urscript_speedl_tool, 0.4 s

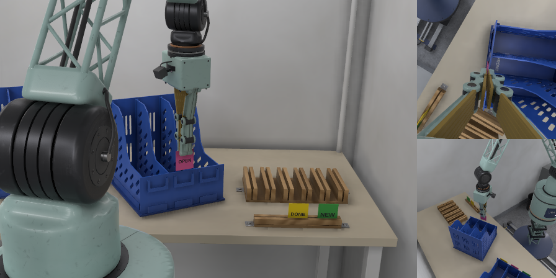R -47 515 1423, 0 100 0, -46 0 89, 0. Base. Camera 693, 1 33 94, 100 -3 0

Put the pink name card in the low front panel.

speedl(in_tool([-0.001, 0.009, 0.020, 0.00, 0.00, 0.00]), a=5)
rq_move(255)
set_base([0.000, 0.000, 0.000])
